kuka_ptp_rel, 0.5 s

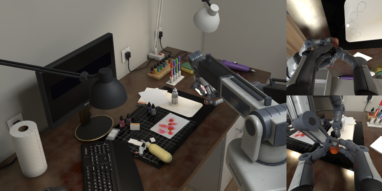R joints -15 68 156 80 -46 -10, 663 171 82, 39 84 -38, 91 -42 0, 18, tips 0 -18 145, 12 17 146, -12 17 146. L joints 8 85 181 18 -83 -159, 666 181 112, 9 -30 -95, 86 50 -8, 10, tips 0 13 145, 12 -12 146, -12 -14 146. Torso joints 634. Camera -788 723 1113, 83 -12 -54, -17 -98 -4

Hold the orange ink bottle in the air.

R: PTP_REL {A1 -0.05, A2 0.05, A3 0.6, A4 -0.04, A5 0.04, A6 0.08}
R: GRIP(2.7)
L: PTP_REL {A1 -1.19, A2 0.39, A3 3.2, A4 -2.96, A5 -0.85, A6 -0.74}
L: GRIP(16.4)
L: SET_thumb({thumb_x 0.0, thumb_y 13.0, thumb_z 3.9})
L: SET_index({index_x 0.0, index_y -11.7, index_z 3.4})
L: SET_middle({middle_x 0.0, middle_y -12.1, middle_z 3.0})
